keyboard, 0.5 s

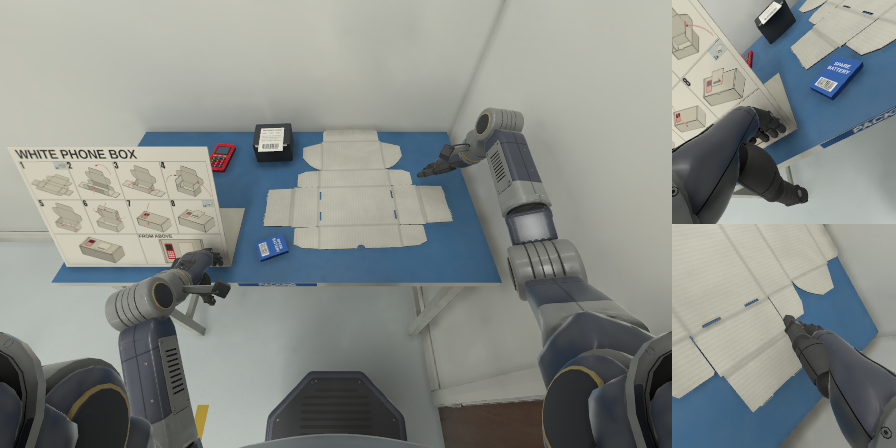R 302 579 511, 13 94 -32, -38 35 86, 28, tips 55 104 74, 26 141 101, 4 153 102, -17 145 97, -40 123 85. L -289 611 262, -1 100 5, 9 5 -100, 81, tips 15 2 124, 21 -93 125, 4 -94 126, -12 -94 122, -28 -95 107. Base. Head 0 55. Camera 1444, 0 82 57, 100 0 0

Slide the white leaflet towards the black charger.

R> d1 L> a5 f3 w44 q7 x4 thumb 0 -1 0 middle 0 1 -1
